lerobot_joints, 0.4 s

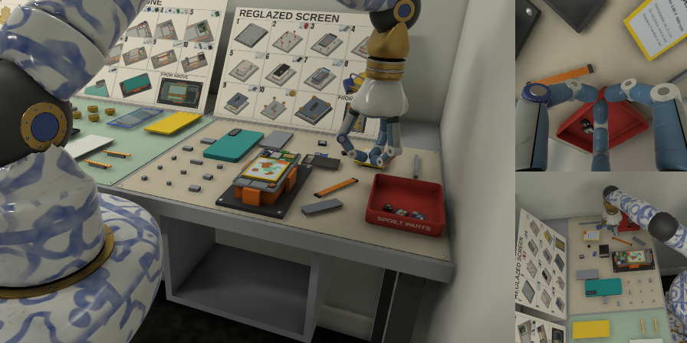R joints -1 46 -47 86 35 64 12, 516 -253 43, 0 0 -100, 42 -91 0, 10, tips 0 -13 132, 11 7 133, -11 6 132. Torso joints 433. Base. Camera -152 -419 324, 78 46 -42, 52 -85 3
{"j1.pos": -1.1, "j2.pos": 45.5, "j3.pos": -47.1, "j4.pos": 86.1, "j5.pos": 35.4, "j6.pos": 64.1, "j7.pos": 12.3, "grip.pos": 7, "thumb_x.pos": 0.0, "thumb_y.pos": -12.8, "thumb_z.pos": 132.3, "index_x.pos": 11.3, "index_y.pos": 6.6, "index_z.pos": 132.7, "middle_x.pos": -11.0, "middle_y.pos": 6.0, "middle_z.pos": 132.3, "t1.pos": 433.1, "forward.pos": 0.0, "left.pos": 0.0, "turn_left.pos": 0.0}

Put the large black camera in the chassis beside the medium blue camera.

{"j1.pos": 1.4, "j2.pos": 46.2, "j3.pos": -36.4, "j4.pos": 78.2, "j5.pos": 28.4, "j6.pos": 64.7, "j7.pos": -21.4, "grip.pos": 7, "thumb_x.pos": 0.0, "thumb_y.pos": -13.3, "thumb_z.pos": 132.1, "index_x.pos": 11.0, "index_y.pos": 6.2, "index_z.pos": 132.7, "middle_x.pos": -10.6, "middle_y.pos": 5.5, "middle_z.pos": 132.2, "t1.pos": 432.1, "forward.pos": 0.1, "left.pos": 0.0, "turn_left.pos": 0.0}
